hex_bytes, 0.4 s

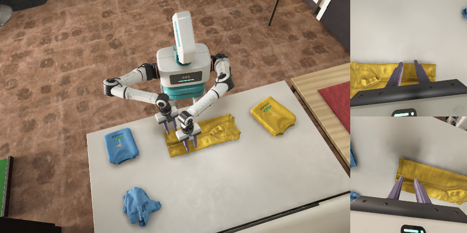R -108 1247 598, 11 96 -24, 91 0 41, 39. L 9 1231 479, 10 97 -22, -91 0 -41, 39. Base. Camera 1344, -6 87 49, 100 7 0

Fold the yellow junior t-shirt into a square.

800800800800800800B25800800800800800800B10800800637
